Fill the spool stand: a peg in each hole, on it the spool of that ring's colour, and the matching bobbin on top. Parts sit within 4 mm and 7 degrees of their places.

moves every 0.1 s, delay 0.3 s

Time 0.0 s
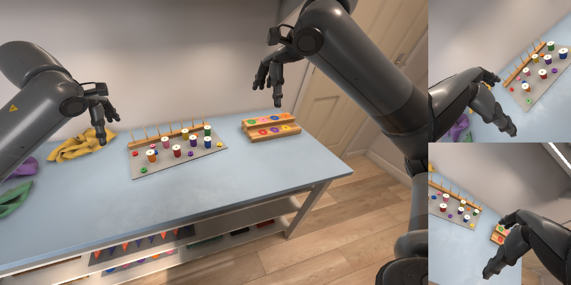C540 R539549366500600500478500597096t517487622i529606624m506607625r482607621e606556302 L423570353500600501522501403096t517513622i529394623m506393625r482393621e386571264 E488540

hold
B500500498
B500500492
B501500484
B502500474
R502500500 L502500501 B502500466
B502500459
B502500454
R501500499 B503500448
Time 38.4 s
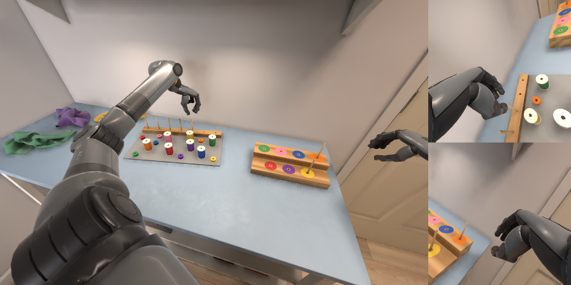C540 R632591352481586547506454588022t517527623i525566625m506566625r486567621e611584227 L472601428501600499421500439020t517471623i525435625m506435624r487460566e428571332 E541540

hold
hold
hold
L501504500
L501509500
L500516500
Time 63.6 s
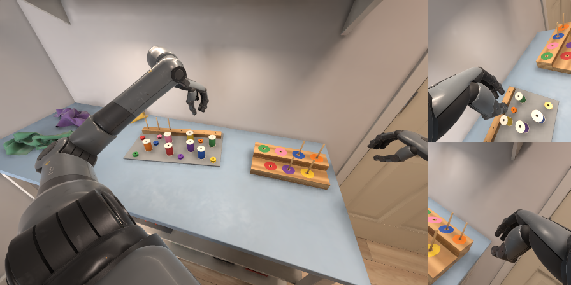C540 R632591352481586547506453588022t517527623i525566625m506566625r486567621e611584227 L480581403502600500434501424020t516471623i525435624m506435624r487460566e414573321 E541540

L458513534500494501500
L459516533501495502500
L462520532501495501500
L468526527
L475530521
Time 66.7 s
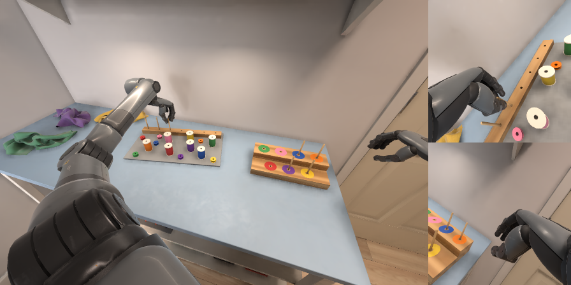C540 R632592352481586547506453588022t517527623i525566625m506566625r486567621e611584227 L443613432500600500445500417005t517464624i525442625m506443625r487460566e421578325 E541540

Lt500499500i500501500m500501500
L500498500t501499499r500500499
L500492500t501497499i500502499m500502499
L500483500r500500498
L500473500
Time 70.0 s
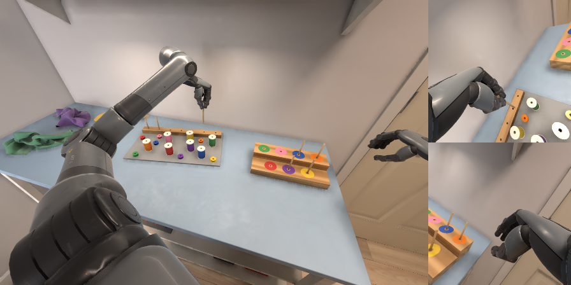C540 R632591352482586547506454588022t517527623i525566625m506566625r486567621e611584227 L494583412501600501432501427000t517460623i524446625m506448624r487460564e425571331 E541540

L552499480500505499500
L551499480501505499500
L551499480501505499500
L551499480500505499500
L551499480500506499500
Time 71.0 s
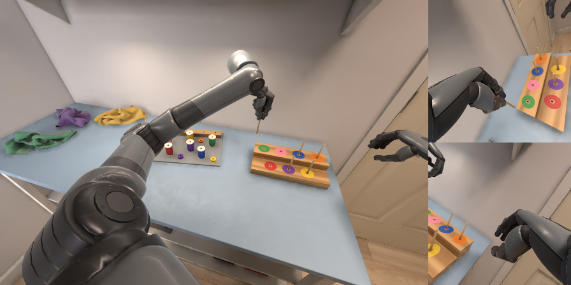C540 R632591352482586547506454588022t517527623i525566625m506566625r486567621e611584227 L551583391503600500418502442000t517460623i524446625m506448624r487460564e456575342 E541540

L532524487
L518523493
L506518497
L500511499
L499504500
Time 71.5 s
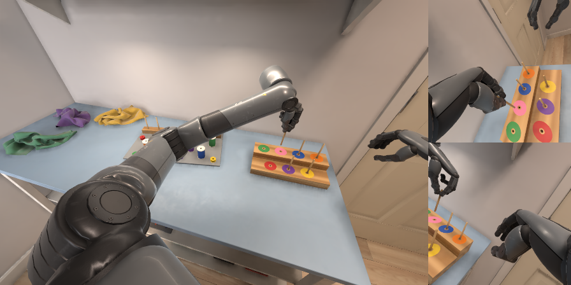C540 R632591352481586547506454588022t517527623i525566625m506566625r486567621e611584227 L571593383503600501416503446000t517460623i524446625m506448624r487460564e470579341 E541540

hold
hold
hold
hold
hold
L500504500500500499500
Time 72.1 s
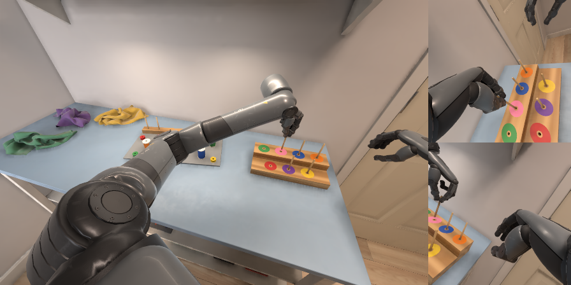C540 R632591352481586547506454588022t517527623i525566625m506566625r486567621e611584227 L571596383503600501416503446000t517460623i524446625m506448624r487460564e469580341 E541540

L500508500
L499508500e496501500
L500506500
L500504500
L500503500
hold
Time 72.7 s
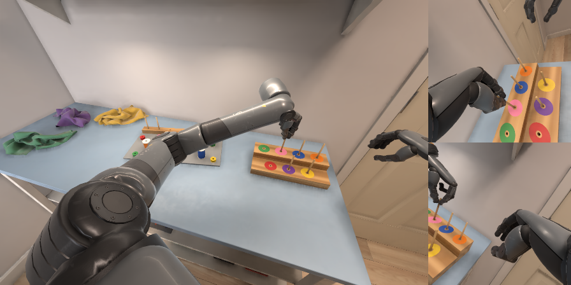C540 R632591352481586547506454588022t517527623i525566625m506566625r486567621e611584227 L571599383504600501416504446000t517460623i524446625m506448624r487460564e468581340 E541540

hold
hold
L500500499
hold
L500501500
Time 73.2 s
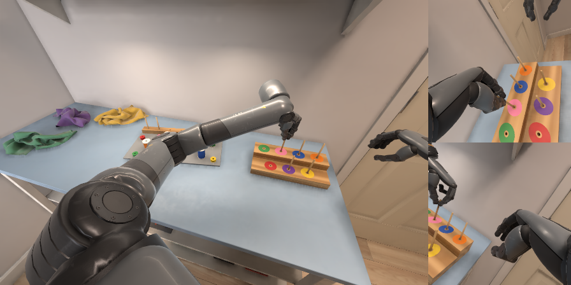C540 R632591352481586547506453588022t517527623i525566625m506566625r486567621e611584227 L571600383504600501416504446000t517460623i524446625m506448624r487460564e468581340 E541540

L500504500
L500508500
L500509500
L500507500
L500504500
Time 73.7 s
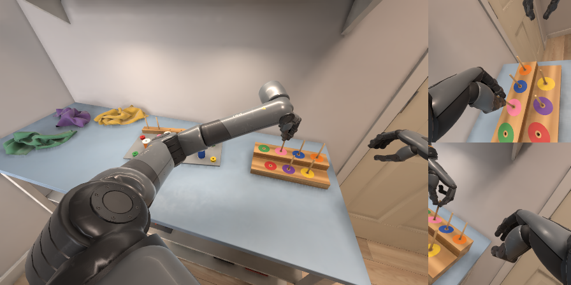C540 R632591352481586547506453588022t517527623i525566625m506566625r486567621e611584227 L571602383504600501416504446000t517460623i524446625m506449624r487460564e468582340 E541540

Li500501500
Lt500501500i500498500m500497500
L499501500t500507500i501493500m500491500r500500502
Lt500511500i501489500m500487500
L500500500t500510500m500489500r500500502
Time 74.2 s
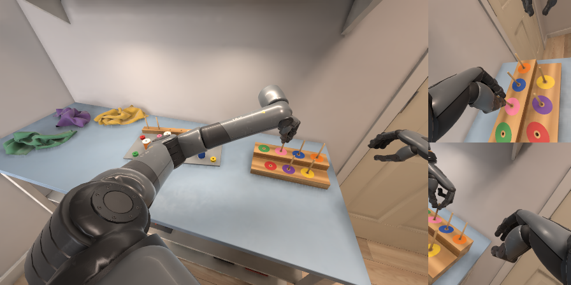C540 R632591352481586547506453588022t517527623i525566625m506566625r486567621e611584227 L571604383504600501416504446000t517460623i524445625m506447624r487460564e468583340 E541540

hold
hold
hold
hold
hold
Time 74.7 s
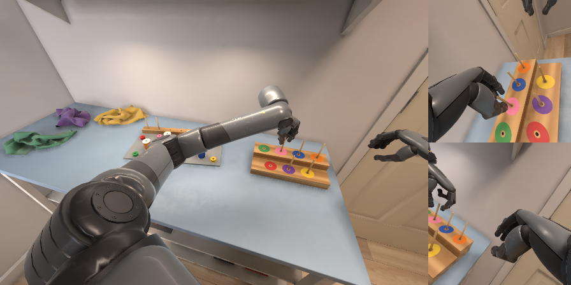C540 R632591352481586547506453588022t517527623i525566625m506566625r486567621e611584227 L571604383504600501416504446020t517471623i525434625m506435624r487460566e467583339 E541540

Lm500501500
hold
hold
hold
L500492500
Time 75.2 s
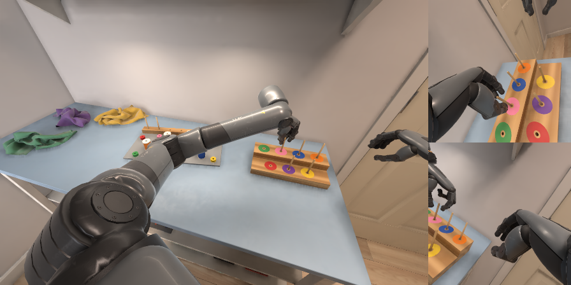C540 R632591352481586547506453588022t517527623i525566625m506566625r486567621e611584227 L571604383504600501416504446020t517471623i525434625m506435624r487460566e467583339 E541540

L499482500
L495469501
L489462504
L475466509
L460475514500498500500
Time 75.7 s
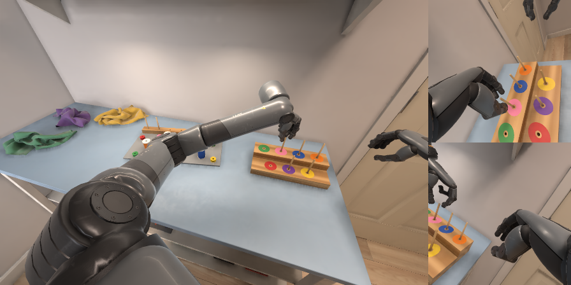C540 R632591352481586547506454588022t517527623i525566625m506566625r486567621e611584227 L570597383504600501416504446020t517471623i525434625m506435624r487460567e468580341 E541540

L451486517500493500500i500501500
L449493518499489501500
L448498519499489501500
L449501519499491501500
L449502518499492501500e463494490
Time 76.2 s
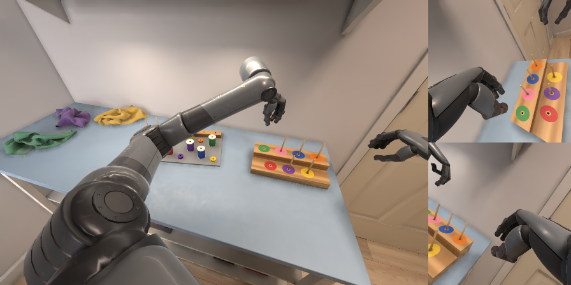C540 R632591352481586547506453588022t517527623i525566625m506566625r486567621e611584227 L547585392504600501423504437020t517471623i525435625m506435624r487460567e454576341 E541540

L448502518500493501500
L448502518500493501500
L449502519499493501500
L450502519499492501500
L449502519500492501500
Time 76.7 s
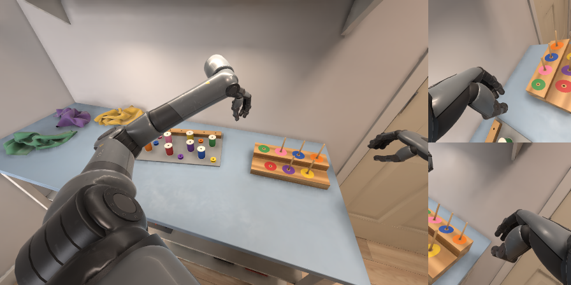C540 R632592352481586547506454588022t517527623i525566625m506566625r486567621e611584227 L521586400503600501431503427020t517471623i525435625m506435624r487460567e434574335 E541540

L448502518500493501500
L448502518500493501500
L449502518500492501500
L449502519500492501500
L449502519499492501500
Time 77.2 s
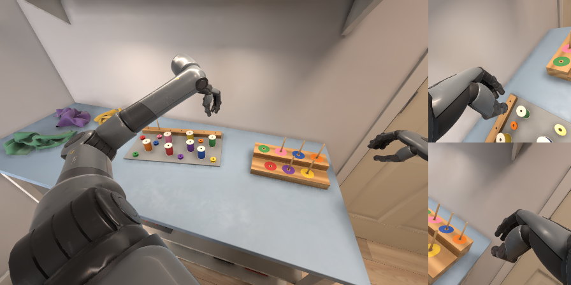C540 R632591352481586547506453588022t517527623i525566625m506566625r486567621e611584227 L493587410502600501442502418020t517471623i525435625m506435624r487460567e421573328 E541540

L449502518499493501500
L449502518500493501500
L448502519500492501500
L449503519500490501500
L449505518500488501500
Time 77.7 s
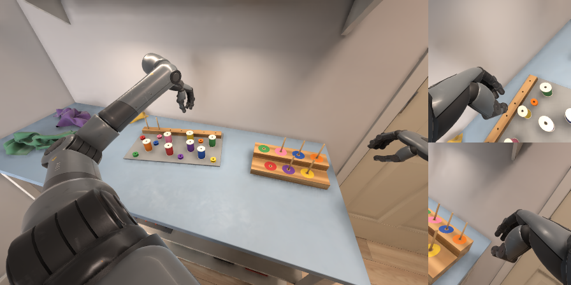C540 R632592352481586547506453588022t517527623i525566625m506566625r486567621e611584227 L464588420501600501454501411020t517471623i525435625m506435624r487460567e416572323 E541540

L450509518500490501500
L452513518500493501500
L459520515500496501500
L469525511
L483524506
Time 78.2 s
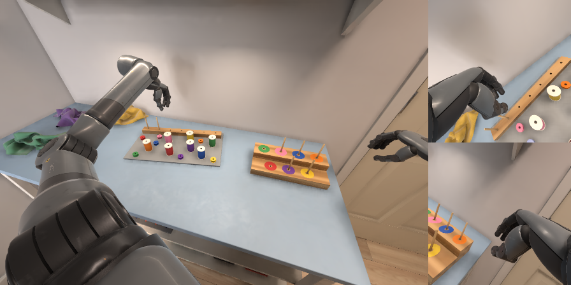C540 R632591352481586547506453588022t517527623i525566625m506566625r486567621e611584227 L437593430501600500470500404020t517471623i525435625m506435624r487460567e415571323 E541540

L494517503
L499510500e498501498
L501504499
L501501499
L500501500
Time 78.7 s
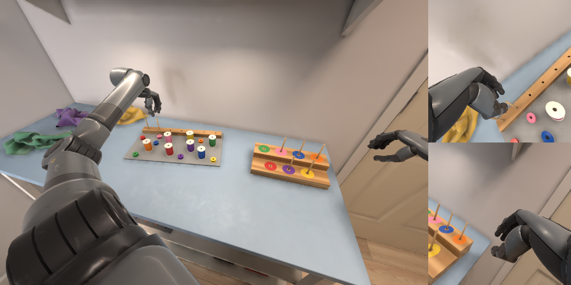C540 R632592352481586547506454588022t517527623i525566625m506566625r486567621e611584227 L428603433500600500472500404020t517471623i525435625m506435624r487460567e416573323 E541540

hold
hold
L500504499
L501509499
L501515500
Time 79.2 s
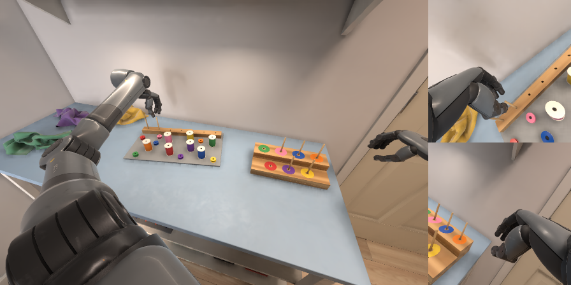C540 R632591352481586547506454588022t517527623i525566625m506566625r486567621e611584227 L428604433500600500472500404020t517471623i525435625m506435624r487460567e416573323 E541540

L500518500
L500516500
L500511500
L500505500
hold
